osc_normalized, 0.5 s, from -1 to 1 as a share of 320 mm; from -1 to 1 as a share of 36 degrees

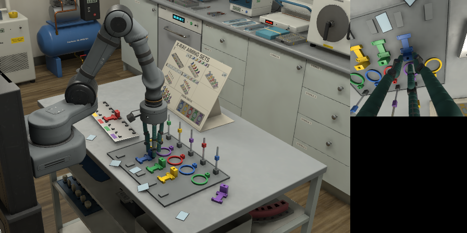R 422 -85 35, 0 0 -100, -49 87 -1, 31. Base. Camera -405 -1285 951, 54 70 -47, 80 -60 2

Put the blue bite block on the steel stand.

[0.070, 0.297, 0.139, 0.052, 0.026, -0.045, 0.67, 0.000, 0.000, 0.000]
